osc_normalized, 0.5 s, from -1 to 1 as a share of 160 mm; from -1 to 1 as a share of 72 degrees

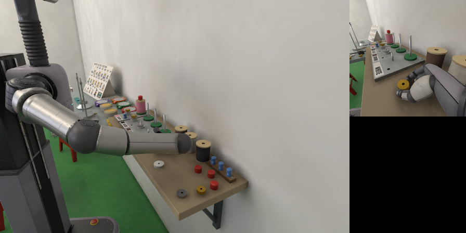R 475 -71 11, -68 35 -64, 46 89 0, 15, tips 14 19 105, 12 55 105, 5 38 53, -8 36 47. Base. Camera 491 -835 462, 7 92 -38, 100 -7 -1

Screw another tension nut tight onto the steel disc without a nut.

[-0.001, -0.002, 0.177, -0.136, -0.123, -0.125, -0.12, -0.007, -0.143, -0.003, -0.001, 0.161, -0.003, 0.000, -0.008, 0.040, 0.000, -0.008, 0.034, 0.000, 0.000, 0.000]
